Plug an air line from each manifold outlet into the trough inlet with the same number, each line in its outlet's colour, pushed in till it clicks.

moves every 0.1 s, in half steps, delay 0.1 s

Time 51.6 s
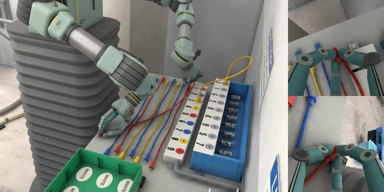C531 R468676476435559452425459553010t500486647i509505645m488509646e491599450 L565666569534575557594478472010t500514646i508496644m487492646e543579592

R515444489497496490500
R535438477495490479500
R561434459490484466500
R581436448487480456500
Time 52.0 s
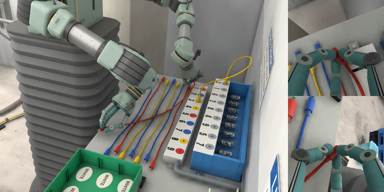C531 R472667474441563449421466551010t500486647i508505645m488509646e493589447 L565666569534575557594478472010t500514646i508496644m487492646e543579592

R595448438485478451500m503495498e513412484
R602462437487478452500e506430485
R607478437488480454500e503444488
R609490435489480457500e501458492
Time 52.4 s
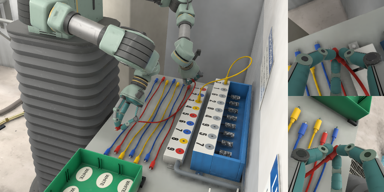C531 R489659463467571438409494542010t500486647i508505645m488509646e495576444 L565666569534575557594478472010t500514646i508496644m487492646e543579592

R612498434488480459500
R607504437489482461500m502495499
R593518444490484466500
R572530453493488474500 L496496499
